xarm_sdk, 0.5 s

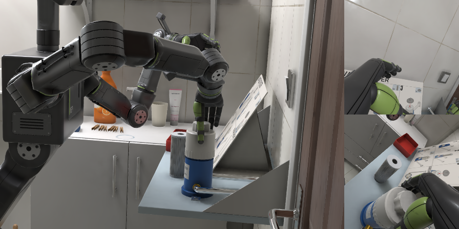R 468 -138 165, 1 0 -100, -1 100 0, 96, tips 15 -9 124, 21 102 125, 4 102 125, -13 103 122, -28 102 104. L 456 276 350, 21 -91 -37, -93 -6 -37, 96, tips 15 12 123, 21 -106 124, 4 -106 125, -13 -107 122, -28 -104 102. Base. Camera 438 -1524 498, -3 98 -20, 100 4 5
right.set_servo_cartesian([468.0, -137.9, 164.5, -180.0, 0.3, -179.5])
right.set_gripper_position(850)
right.move_thumb(15.2, -8.7, 124.1)
right.move_index(20.6, 102.4, 125.3)
right.move_middle(4.2, 102.4, 125.5)
right.move_ring(-12.7, 102.5, 121.9)
right.move_little(-27.9, 101.6, 103.8)
left.set_servo_cartesian([455.9, 276.4, 350.4, -135.2, -58.8, -126.4])
left.set_gripper_position(850)
left.move_thumb(15.0, 12.0, 123.1)
left.move_index(21.1, -105.6, 124.2)
left.move_middle(4.0, -106.2, 125.3)
left.move_ring(-12.6, -106.9, 121.5)
left.move_little(-28.2, -104.4, 102.2)
base.move(0.0, 0.0, 0.0)

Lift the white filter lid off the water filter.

right.set_servo_cartesian([469.1, -137.1, 164.4, -179.6, 0.6, -179.9])
right.set_gripper_position(654)
right.move_thumb(15.2, 3.3, 124.1)
right.move_index(20.6, 90.4, 125.3)
right.move_middle(4.2, 90.4, 125.5)
right.move_ring(-12.7, 91.5, 121.9)
right.move_little(-27.9, 93.6, 107.8)
left.set_servo_cartesian([457.5, 277.0, 349.6, -135.4, -58.9, -126.2])
